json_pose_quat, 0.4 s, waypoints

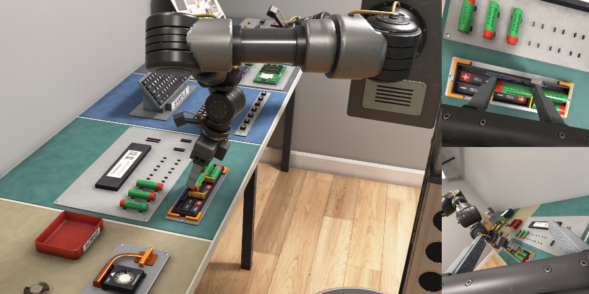R 440 -122 256, 52 85 -7, 77 -51 -39, 110. L 460 207 45, 33 2 -94, 5 -100 -1, 64. Camera 25 1271 745, 29 -83 -48, -94 -34 2
{"right": {"position": [0.440, -0.122, 0.256], "rotation": [0.444, -0.697, -0.223, -0.517], "gripper": 0.110}, "left": {"position": [0.460, 0.207, 0.045], "rotation": [0.008, -0.986, -0.025, -0.167], "gripper": 0.064}}

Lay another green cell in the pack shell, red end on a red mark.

{"left": {"position": [0.461, 0.207, 0.038], "rotation": [0.007, -0.986, -0.025, -0.167], "gripper": 0.054}}
